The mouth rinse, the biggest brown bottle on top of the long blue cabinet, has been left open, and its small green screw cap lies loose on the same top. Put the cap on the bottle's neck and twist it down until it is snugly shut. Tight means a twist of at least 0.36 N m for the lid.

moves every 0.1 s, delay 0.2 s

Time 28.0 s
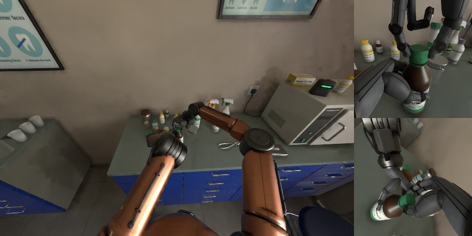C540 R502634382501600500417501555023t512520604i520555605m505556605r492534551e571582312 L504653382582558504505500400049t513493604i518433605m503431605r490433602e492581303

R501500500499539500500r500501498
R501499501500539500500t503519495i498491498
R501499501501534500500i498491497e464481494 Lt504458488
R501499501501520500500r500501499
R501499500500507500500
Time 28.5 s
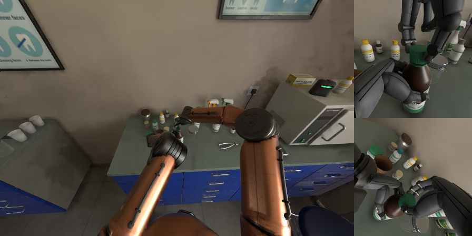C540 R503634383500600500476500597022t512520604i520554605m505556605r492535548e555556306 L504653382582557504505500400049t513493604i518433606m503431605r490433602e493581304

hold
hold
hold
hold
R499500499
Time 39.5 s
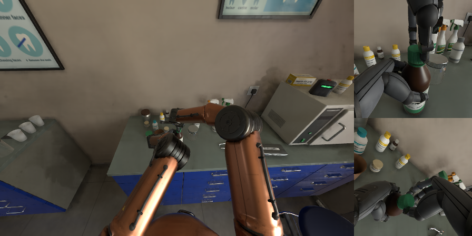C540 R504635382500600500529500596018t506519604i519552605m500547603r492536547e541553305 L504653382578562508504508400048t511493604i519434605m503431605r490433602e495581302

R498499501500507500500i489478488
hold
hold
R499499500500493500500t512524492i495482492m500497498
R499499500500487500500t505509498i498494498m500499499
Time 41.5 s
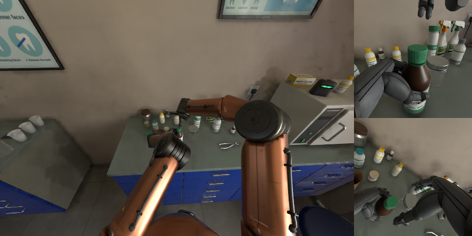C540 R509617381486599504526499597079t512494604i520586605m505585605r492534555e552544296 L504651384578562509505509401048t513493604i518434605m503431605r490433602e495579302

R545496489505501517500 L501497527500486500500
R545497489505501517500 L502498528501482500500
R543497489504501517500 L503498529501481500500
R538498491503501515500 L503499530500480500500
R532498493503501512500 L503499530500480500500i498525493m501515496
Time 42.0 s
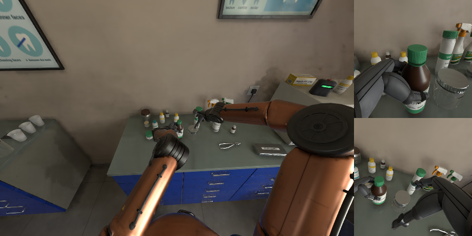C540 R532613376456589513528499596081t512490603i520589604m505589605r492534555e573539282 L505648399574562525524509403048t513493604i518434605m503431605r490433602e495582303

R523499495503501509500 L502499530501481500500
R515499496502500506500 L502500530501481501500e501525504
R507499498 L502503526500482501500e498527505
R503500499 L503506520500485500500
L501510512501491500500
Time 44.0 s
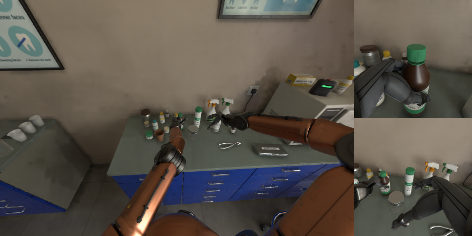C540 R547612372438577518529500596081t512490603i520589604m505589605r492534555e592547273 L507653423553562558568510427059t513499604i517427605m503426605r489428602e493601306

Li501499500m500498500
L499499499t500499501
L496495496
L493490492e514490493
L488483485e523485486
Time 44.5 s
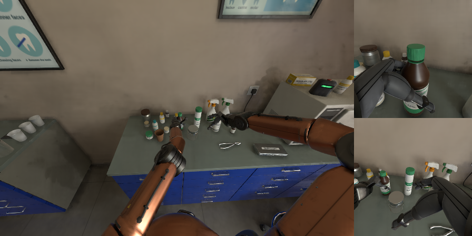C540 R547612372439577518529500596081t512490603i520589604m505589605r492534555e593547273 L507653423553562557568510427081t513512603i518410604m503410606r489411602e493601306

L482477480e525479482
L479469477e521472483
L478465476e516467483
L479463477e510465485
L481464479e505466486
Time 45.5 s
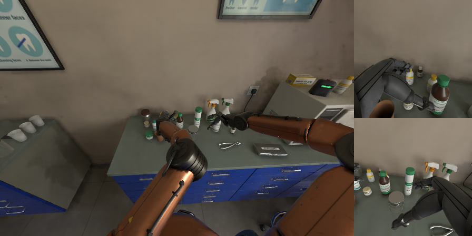C540 R547612372438577518529500596081t512490603i520589604m505589605r492534555e592547273 L490625404553562558568510427081t513511603i518411604m503410606r489410602e506574291

L499497499e499498500
Le500500500
hold
hold
hold
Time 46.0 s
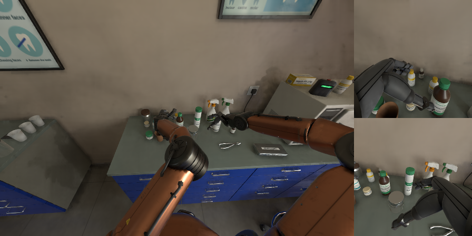C540 R547612372438577518529500596081t512490603i520589604m505589605r492534555e592547273 L488621402553562557567510427081t513511603i518411604m503410606r489410602e506571290

hold
hold
hold
hold
hold
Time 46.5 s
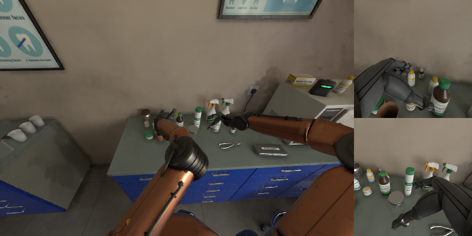C540 R547612372439577518529500596081t512490603i520589604m505589605r492534555e592547273 L488621403553562557567510427081t513511603i518411604m503410606r489410602e506571290

done
